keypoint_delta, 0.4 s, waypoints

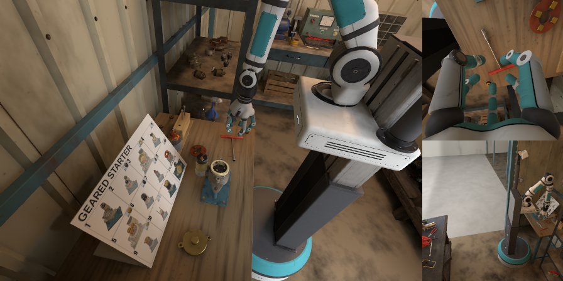R 170 566 672, 0 100 0, -18 0 98, 55, tips 0 -35 146, 34 -11 146, 21 29 146, -21 29 146, -34 -11 146. Camera 1498, 6 70 72, 100 -8 0

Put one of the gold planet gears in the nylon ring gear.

R572535623469509543471483532t500500500i499500500m500500500r500500500l501500500
